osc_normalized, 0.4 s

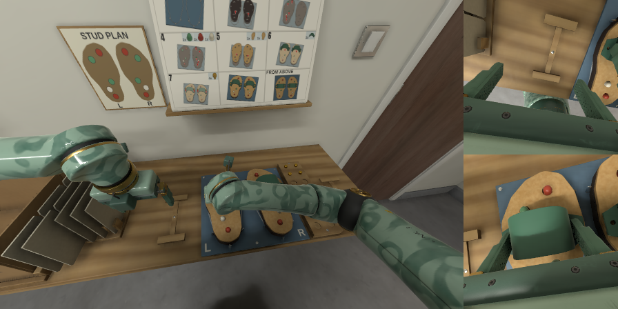R 483 29 50, 57 9 -82, 16 -99 0, 88. L 386 222 138, 14 1 -99, 15 -99 1, 110. Base. Head 0 43. Camera 176 0 507, 74 0 -68, 0 -100 0

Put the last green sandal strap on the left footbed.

[-0.001, 0.002, -0.006, 0.000, 0.000, 0.000, -0.93, 0.000, 0.000, 0.000, 0.000, 0.000, 0.000, -1.00, 0.000, 0.000, 0.000, 0.000, 0.000]
